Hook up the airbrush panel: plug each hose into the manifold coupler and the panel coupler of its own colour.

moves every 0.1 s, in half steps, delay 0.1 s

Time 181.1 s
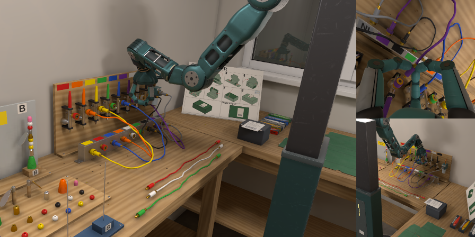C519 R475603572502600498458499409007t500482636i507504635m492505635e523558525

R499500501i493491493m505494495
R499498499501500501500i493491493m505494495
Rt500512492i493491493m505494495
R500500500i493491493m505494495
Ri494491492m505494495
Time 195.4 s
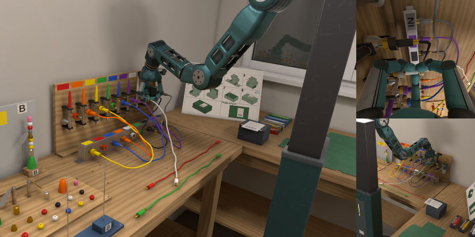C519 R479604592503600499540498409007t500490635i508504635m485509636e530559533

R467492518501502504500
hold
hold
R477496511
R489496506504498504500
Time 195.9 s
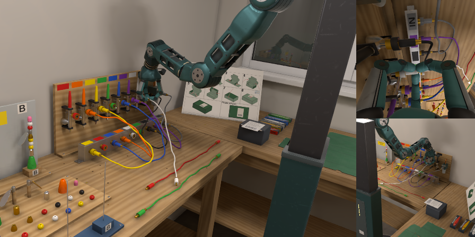C519 R478604592503600498540497408007t500491635i508504635m485509636e529558534

R493498501
R499498499
R501498496499500501500
R503500494
R501498496500500500500
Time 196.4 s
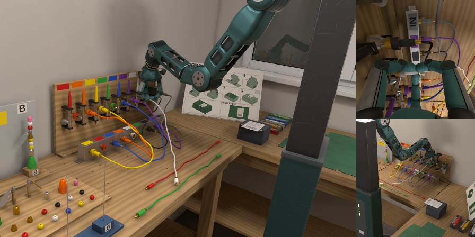C519 R479604592501600499541499409007t500491635i507504635m485509636e532560532

R501498496
hold
hold
Rt500508493i487493489m517490489
Rt500499500i499500500m501499500
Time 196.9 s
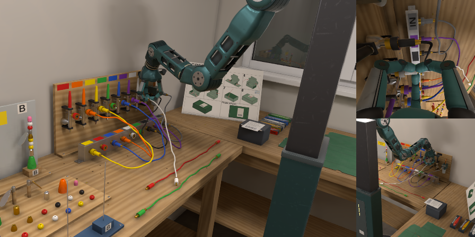C519 R479604592502600499541498409006t500491635i507504635m485509636e532560532

Ri501500500m500500501
R501500496t500498499i502501499
Rt500498499i502501499m499500500
Rt500498499i502501499m499501499
Rt500490500i510506500m493504499
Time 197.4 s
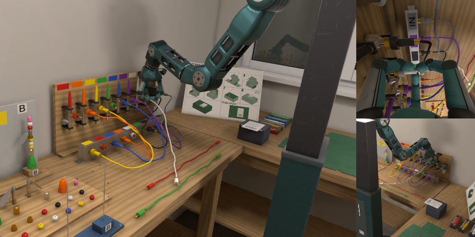C519 R479604592501600499541499409012t500487635i509505635m483510637e532560532

Rt500486501i514508501m490506499
Rt500487501i510506501m494504500
Rt500496501i505503501m499500500
Rt500501501i501500501m503498501
Rt500503500m504498500
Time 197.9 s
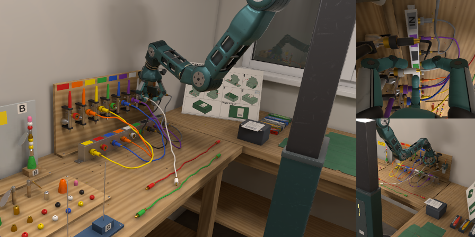C519 R479604591501600499541499409035t500474636i521512636m476514636e532560532

R501498501
R500494500m502499500
R507488496
R518480487
R534476478
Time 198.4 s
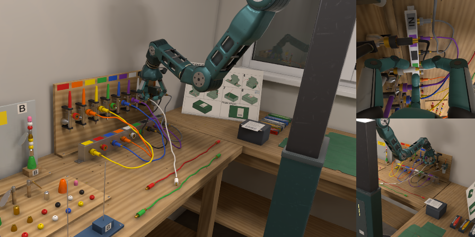C519 R480602591501600499541499409031t500476636i521512636m479512637e532560532

R548474469499498501500
R558480454
R564492434
R556510414497500500500
R539526400497498500500
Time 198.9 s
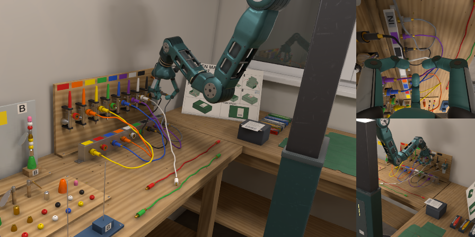C519 R494597578500600499542499409031t500476636i521512636m480512637e542567523

R528536391497498500500
R525540391497498500500
R526540393497496500500
R526540396
R526542393496498501500
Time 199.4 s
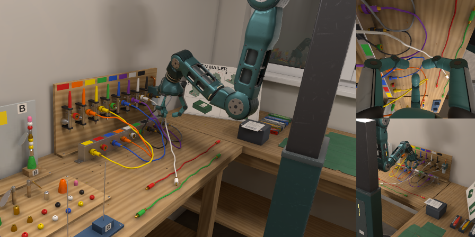C519 R502607549500600498544498410031t500476636i521512636m480512637e560573504

R526542393496500501500
R526540393
R525540394499498501500
R526540393497496503500
R526540393496494501500
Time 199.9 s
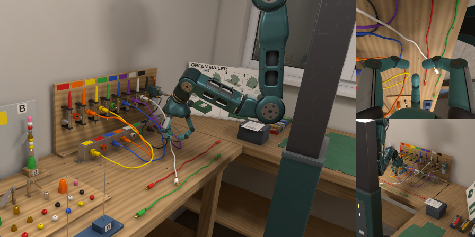C519 R509618520498600496546498411031t500476636i521512636m480512637e581571498

R525540397496486501500
R523538401497470503500
R522534411497456503500
R517528424497446503500
R513522439499440504500
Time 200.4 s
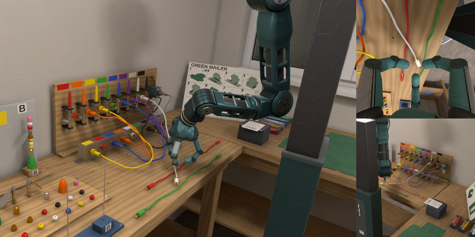C519 R516628494497600495567498426031t500476636i521512636m480512637e589569510

R510516453499438504500
R507512470499452504500
R503508489497476503500
R500506497
hold
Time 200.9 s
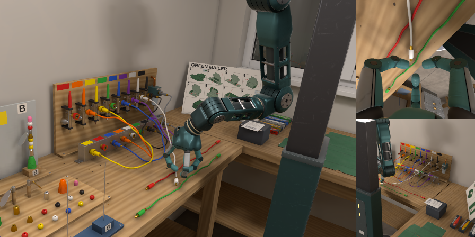C519 R518631486496600493590500457031t500476636i521512636m480512637e591567517

hold
hold
R496512513500508500500
R493526521500514500500
R493534518
R494536511500500500500
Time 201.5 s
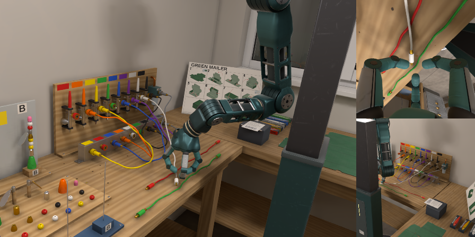C519 R517634488496600493588500452031t500476636i521512636m480512637e592567515

R497530506500496500500
R499520501
R499510501
R497506503
R491502506
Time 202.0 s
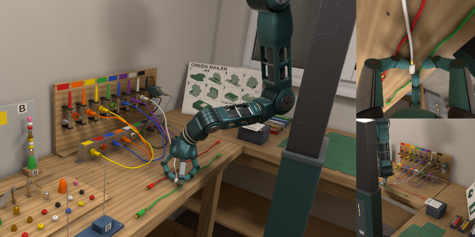C519 R516641490496600493588500453031t500476636i521512636m480512637e591568513

R487500507
R482502510
R482502510
R487502507
hold
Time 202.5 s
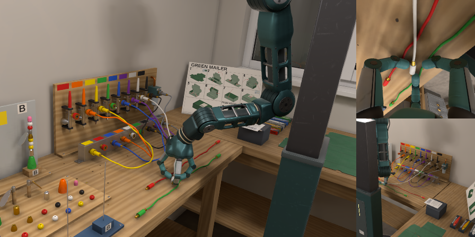C519 R513641492496600493588500453031t500476636i520512636m480512637e590568510

hold
hold
hold
R506500503499500496500t500504500i497498501m504498500
R513500504496500493500i496498500
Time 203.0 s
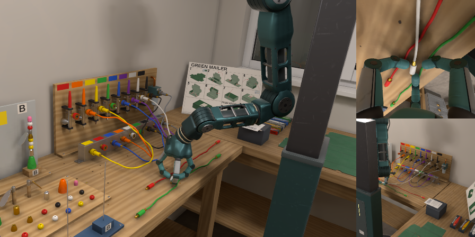C519 R512641492496600493588500453031t500476636i520512636m480512637e590569509

R511500503497500494500t500504500i496498500m505497500
Rt500499500i496498500m501500500
R500500500i496498500
Ri496498500
Ri496498500
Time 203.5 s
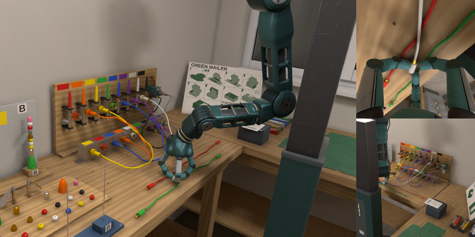C519 R514641493500600491588496453022t500479636i515508636m483510637e591568509

Ri496498500
R500504500i496498500
R500506500i496498500
R500506500i496498500
Rt500503499i498499499m503498498
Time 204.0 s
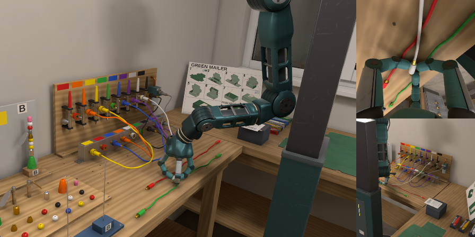C519 R514642493500600492588496453019t500478636i509505636m483510637e591568509

R499498499t500507497i494497496m508495495
R496488499500504500500t500510495i490494492m513493492
R496474501501518499500t500510494i489494491m513493491
R497466506503532497500t500506497i493496494m507496495
R497464514506536497500
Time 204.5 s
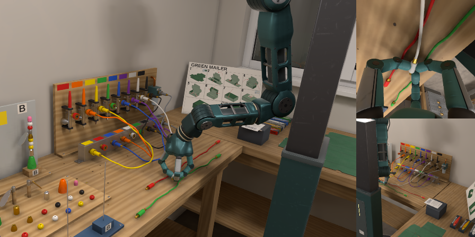C519 R514639493500600492585496448010t500481635i507504635m489507634e590569509

R494464523507534499500t500506497
R491470528507528499500t500507496i491495492m504498497
R490474532506526497500t500508495i490494491m505497496
R488478534506524497500t500509495m506497496
R493482532507520499500
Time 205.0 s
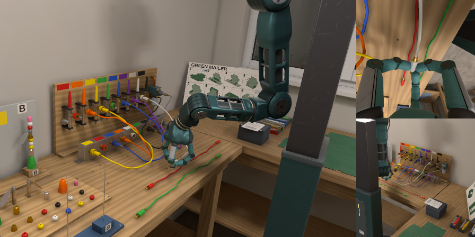C519 R512631499500600497566498425009t500481635i507504635m490506632e587570507

R496490521
R499496507
hold
hold
R500500500500502500500
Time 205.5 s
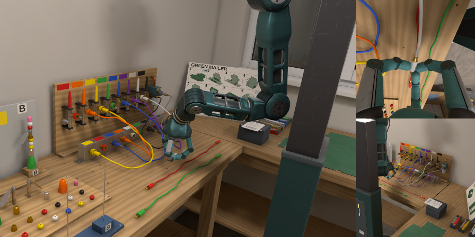C519 R511628504500600500559500420009t500481635i507504636m490506632e585570506

hold
R493502490500498500500
R482506476500494500500
R469508460500492500500
R459510447500492500500
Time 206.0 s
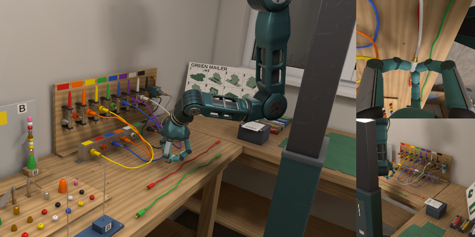C519 R508629500500600500561500421009t500481635i507504636m490506632e583571506

R452514443500492500500
R449516446500492500500
R445518456500492500500
R441522469500492500500
R445528478500492500500
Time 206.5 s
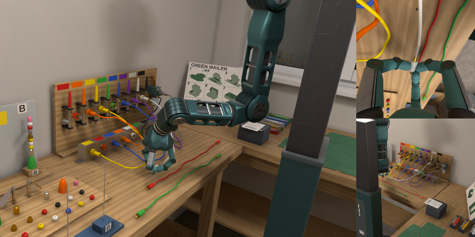C519 R495633487500600501567500426009t500481635i507504636m490506632e568573502

R453534487499492501500
R472532494499494501500
R487526499500494500500
R497518500500494500500
R500510500
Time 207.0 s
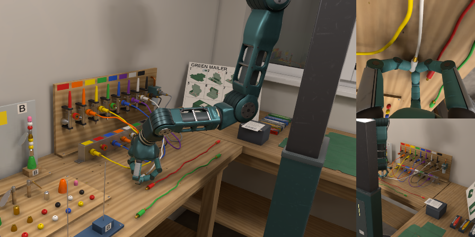C519 R486641484501600501572500430009t500481635i507504636m490506632e558572498

hold
R500502500
hold
hold
Rt500506497i493496494m504498498
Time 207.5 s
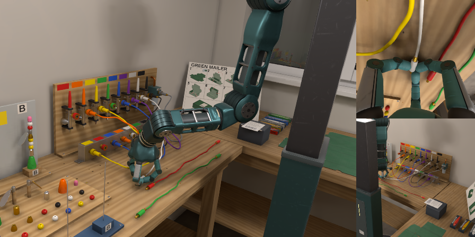C519 R486642484500600500572500431009t500481635i507504636m490506632e558572498

Rt500501500i498499499m501499500
Rt500499500i501500500m499500500
Rt500498500i501501500m498501500
Rt500498500i502501500
R500500500t500498499i503502499m497502500
Rt500494500i509505500m494504501
